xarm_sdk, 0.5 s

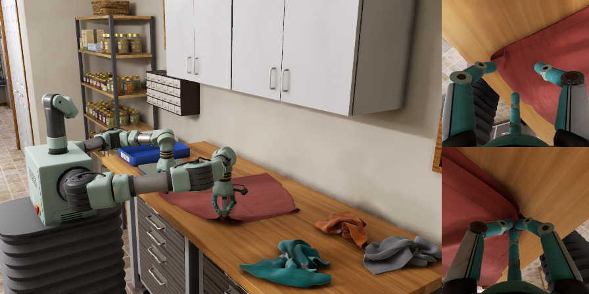R 592 -193 42, 0 0 -100, -100 0 0, 4, tips 0 -13 143, 7 3 143, -10 2 144. L 529 192 41, 0 0 -100, 100 1 0, 74, tips 0 45 147, 39 -22 147, -39 -22 147. Base. Camera -254 -1470 765, 52 81 -28, 84 -54 1
right.set_servo_cartesian([591.7, -193.2, 42.2, -179.9, 0.3, -89.8])
right.set_gripper_position(24)
right.move_thumb(0.0, -12.6, 143.3)
right.move_index(7.0, 2.7, 143.0)
right.move_middle(-9.7, 1.9, 144.2)
left.set_servo_cartesian([528.7, 191.6, 40.6, -179.7, -0.1, 90.4])
left.set_gripper_position(443)
left.move_thumb(0.0, 45.2, 146.8)
left.move_index(39.0, -22.3, 146.6)
left.move_middle(-39.0, -22.5, 146.9)
base.move(0.0, 0.0, 0.0)

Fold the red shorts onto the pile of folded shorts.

right.set_servo_cartesian([591.4, -193.2, 42.4, -179.9, 0.2, -89.8])
right.set_gripper_position(121)
right.move_thumb(0.0, 7.5, 130.5)
right.move_index(-19.7, -11.8, 120.3)
right.move_middle(20.7, -12.2, 119.6)
left.set_servo_cartesian([529.9, 185.8, 27.8, -179.8, -0.1, 90.4])
left.set_gripper_position(445)
left.move_thumb(0.0, 44.6, 147.5)
left.move_index(39.1, -22.5, 147.0)
left.move_middle(-39.1, -22.5, 146.9)
base.move(-0.1, 0.0, 0.0)
